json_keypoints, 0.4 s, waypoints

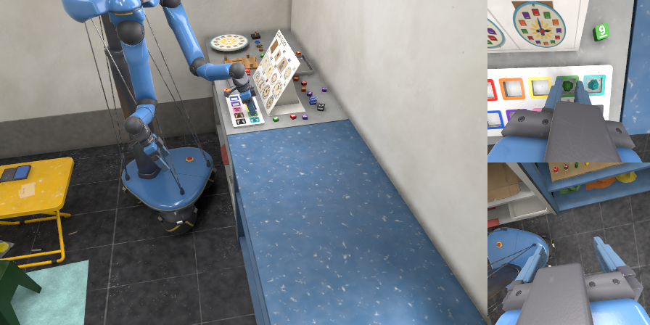R 259 -464 773, 40 16 -90, 38 -93 0, 94. L 559 -53 814, 30 6 -95, 20 -98 0, 27. Base. Camera 972 -1713 1884, -21 74 -63, 97 24 -4
{"right": {"points": [210.4, -483.3, 881.0, 237.4, -410.9, 773.0, 280.3, -516.5, 773.0]}, "left": {"points": [523.0, -60.7, 928.2, 563.9, -76.4, 814.1, 554.7, -30.2, 814.1]}, "base": [0.0, 0.0, 0.000]}

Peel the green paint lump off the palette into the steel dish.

{"right": {"points": [210.2, -483.7, 881.6, 237.4, -410.7, 774.0, 280.2, -516.3, 773.4]}, "left": {"points": [523.2, -61.5, 923.9, 561.3, -63.3, 809.7, 557.3, -43.6, 809.8]}, "base": [0.1, -0.2, 0.000]}
